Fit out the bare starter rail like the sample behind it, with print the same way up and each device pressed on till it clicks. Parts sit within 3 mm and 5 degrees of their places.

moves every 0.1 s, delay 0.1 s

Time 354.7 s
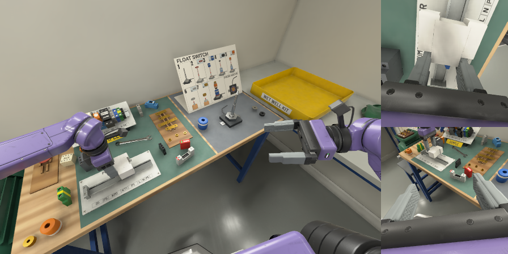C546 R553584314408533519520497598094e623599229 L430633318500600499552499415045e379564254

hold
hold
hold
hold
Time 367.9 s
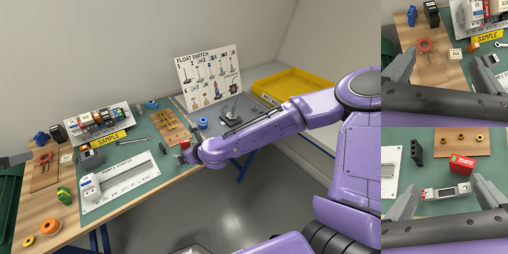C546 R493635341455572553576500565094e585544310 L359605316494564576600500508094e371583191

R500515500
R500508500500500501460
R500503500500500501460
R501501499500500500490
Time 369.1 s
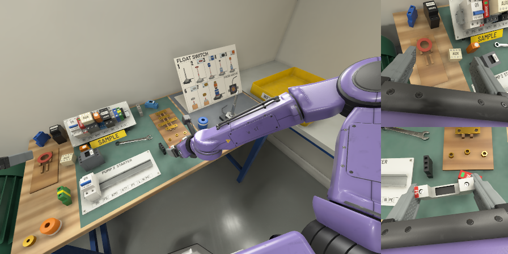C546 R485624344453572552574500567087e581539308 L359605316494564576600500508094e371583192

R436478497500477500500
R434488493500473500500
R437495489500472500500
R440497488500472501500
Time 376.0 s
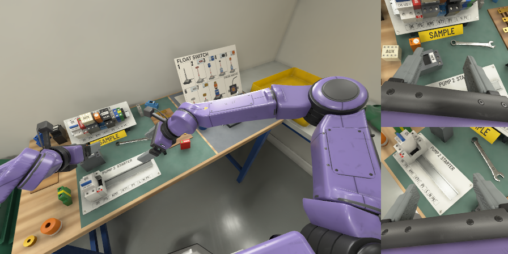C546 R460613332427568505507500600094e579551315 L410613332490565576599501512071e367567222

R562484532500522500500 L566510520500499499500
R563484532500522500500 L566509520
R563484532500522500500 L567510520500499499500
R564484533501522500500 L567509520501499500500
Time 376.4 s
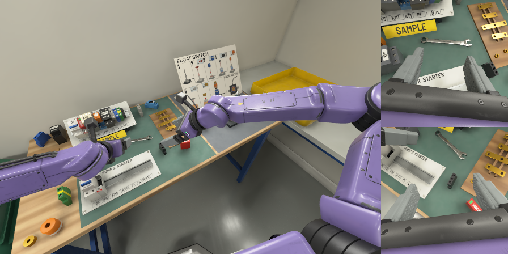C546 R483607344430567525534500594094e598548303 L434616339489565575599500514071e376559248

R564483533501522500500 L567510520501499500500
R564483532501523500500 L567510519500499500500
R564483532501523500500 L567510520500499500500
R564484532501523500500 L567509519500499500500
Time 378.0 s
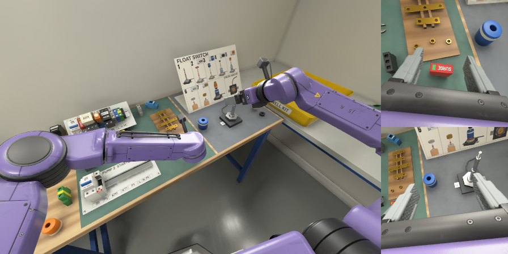C546 R545590374465564568589500546094e624570280 L493629358485564575598500519071e428564287

L498520504500499500500
L499516501
L500509500500500500460
L500503500500500500460
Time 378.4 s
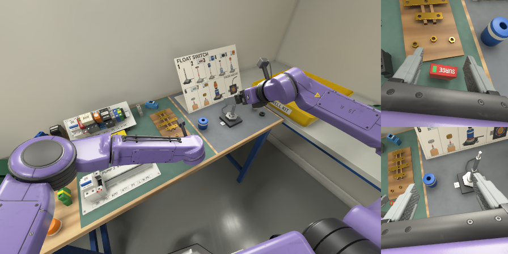C546 R545590374465565568589500546094e624569279 L492636360484564575598500521071e429569287

R500499500 L500501499500500500460
L499500500500500500460
L499497499500500500490
L496484498500502500490
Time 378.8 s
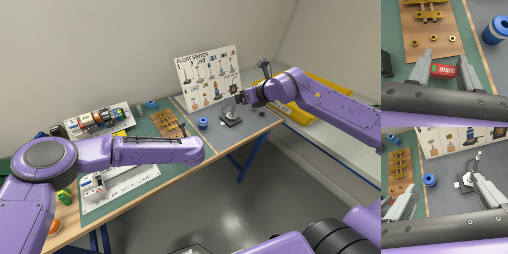C546 R545590374465565568589500546094e624569279 L492636360484564575598500521044e429569288

L491469494500504500490
L478459487500511500500
L465459478500517500500
L454468472500523500500
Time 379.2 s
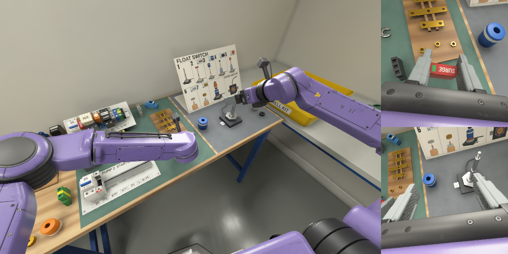C546 R545590374465564568589500546094e623569279 L485624355493564577600500509044e415561283

L448480468500525500500
L446491466500527500500
L446497465500528500500
L446501464499528500500
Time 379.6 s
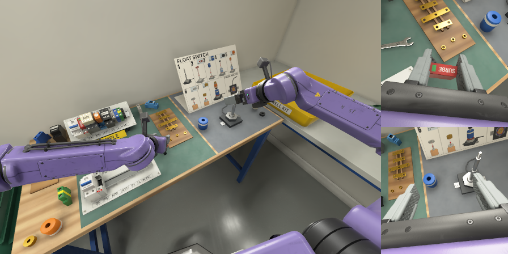C546 R545590374465565568589500546094e624569279 L469618345515564575598500480044e392560269

L447501464499527500500
L451500466500525500500e463508424
L456500469500523500500e476510435
L460500472500521500500
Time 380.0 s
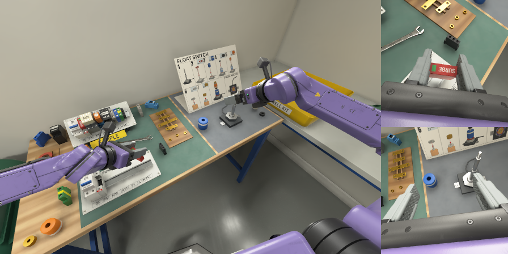C546 R545590374465564568589500546094e624569280 L450618332539564566586500449044e372563241

L460499474500521500500
L459499473500521500500
L457498471500522499500
L454497468500524499500
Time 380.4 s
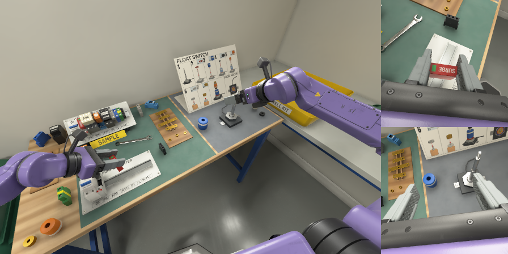C546 R545590374465565568589500546094e624569279 L435618322554565554570500429044e367569220

L460502472500521499500
L472512480500514499500
L486516490
L494511496500502500500
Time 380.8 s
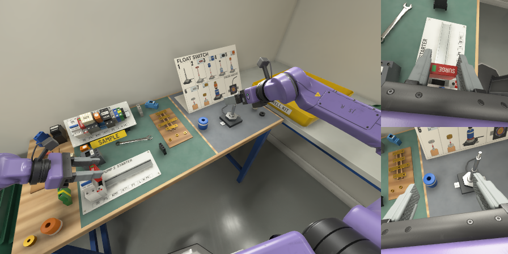C546 R545590374465565568589500546094e624569280 L422620313566564540552500415044e367574210

hold
hold
L499501499500500501500
L498503499503500503500
L498505497506501505500
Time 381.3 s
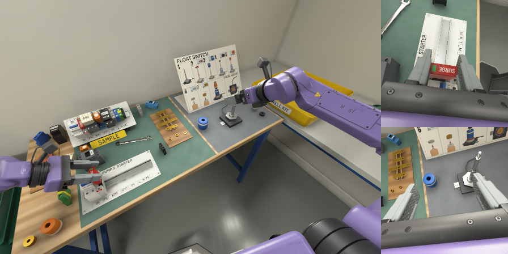C546 R545590374465565568589500546094e624569280 L421622312566564540552500414044e367575209

L498506497507501505500
L499506496506500503500
L500504497503500502500
hold
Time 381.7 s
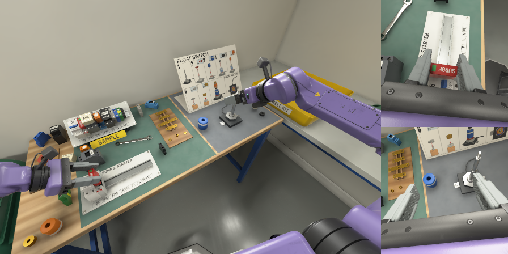C546 R545590374465565568589500546094e624569280 L420624311562564545551510414044e367577205

L501501498499500500500
L501502498498500499500
L500503500496500497500
L499504501494500496500
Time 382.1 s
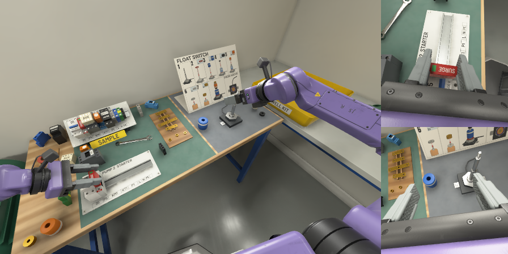C546 R545590374465565568589500546094e624569279 L420625310562564544551510414044e367577205

L499506502493500496500
L499508502495500497500
L499508502
L499507501
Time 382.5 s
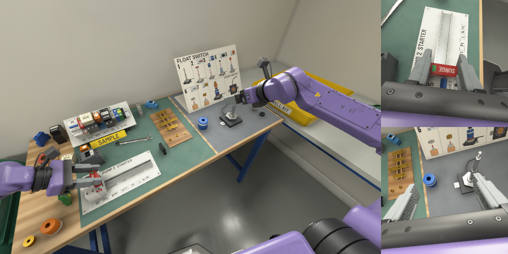C546 R545590374465565568589500546094e624569279 L420627311566564539551501414044e367575208

hold
hold
hold
L499505500
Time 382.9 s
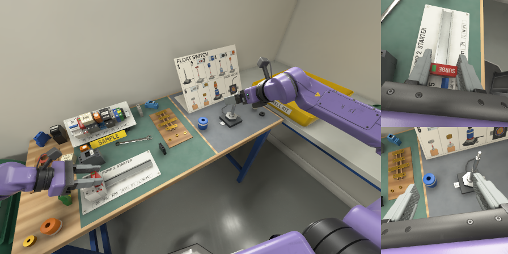C546 R545590374465564568589500546094e624569280 L420628311566564539551501414044e367575209

L499509500
L499512500
L499514500
L499514500
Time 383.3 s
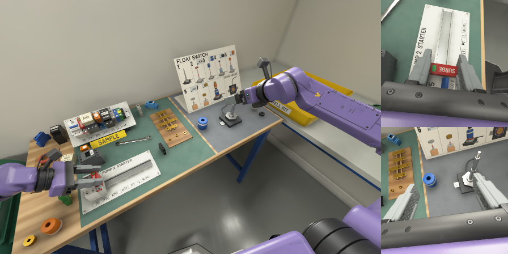C545 R545590375465564568589500546094e623570280 L419629312566564540551502414044e366576210

L499514501
hold
hold
hold
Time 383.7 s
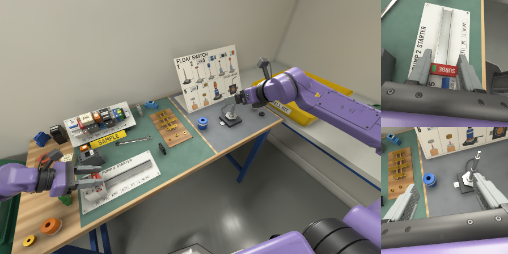C545 R545590374465564568589500546094e623570280 L419630312566564539551500414044e366575211

L500506500
L500501500
L500499500
L500497500
hold
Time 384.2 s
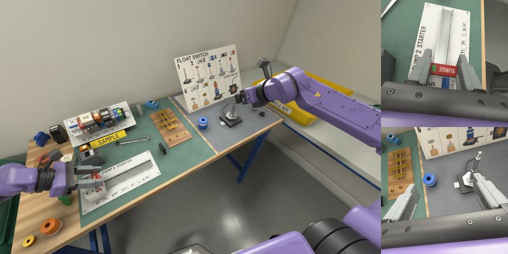C546 R545590374465565568589500546094e624569279 L420630311566564539551500414044e367575209

hold
L500499500500500500500
hold
hold
hold
L500500500
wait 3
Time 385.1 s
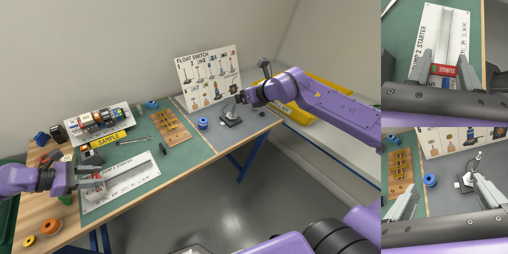C546 R545590374465565568589500546094e624569280 L420630311566564539551500414044e367575210

L500500500500500500519
hold
hold
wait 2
L500491500
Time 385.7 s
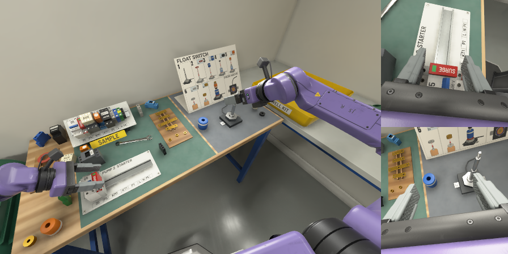C546 R545590374465565568589500546094e624569279 L420630311566564539551500414063e367575210

L499477500500499500500
L496471505500492500500
L492478511500481501509
L487489517500471500500
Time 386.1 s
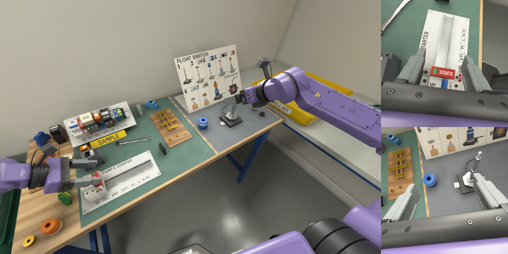C546 R545590374465565568589500546094e624569279 L419622312563564543556500417063e367575208

L485495519500467500500
L484498519500466500500
L484499519500466500500
L484499518501466500500
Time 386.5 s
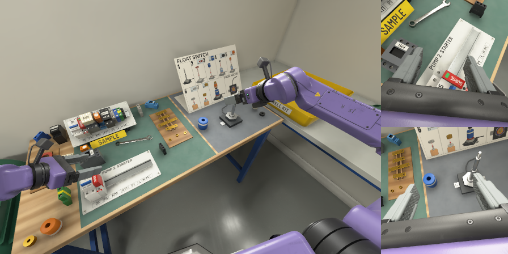C546 R545590374465565568589500546094e624569280 L413621319541565564584500446072e368577204

L483499517501466500500
L483499516501466500500
L483499516500465500500
L482499516500465500500
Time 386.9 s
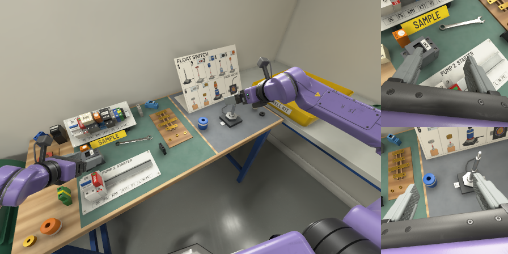C546 R545590374465565568589500546094e624569280 L407620325510565576599500486072e367575207

L482498515501465500500
L482499514501465500500
L483499513500465500500
L485503511500469500500e508486546
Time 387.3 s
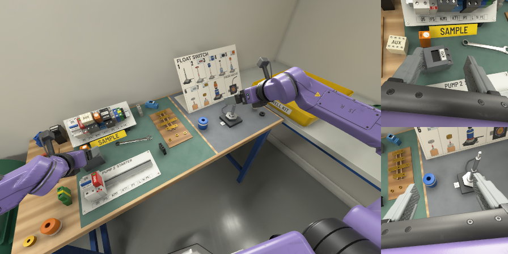C546 R545590374465565568589500546094e624569280 L401620331477564573596500530072e367569220

L488509509500474500500e509492541
L492511505500483500500
L495507502500491501500
hold
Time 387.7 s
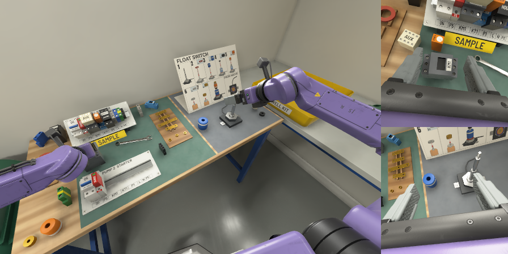C546 R545590374465565568589500546094e624569279 L397623334457564564583500556072e370566234

hold
hold
L500501501
L497507504499500499500
L495514507
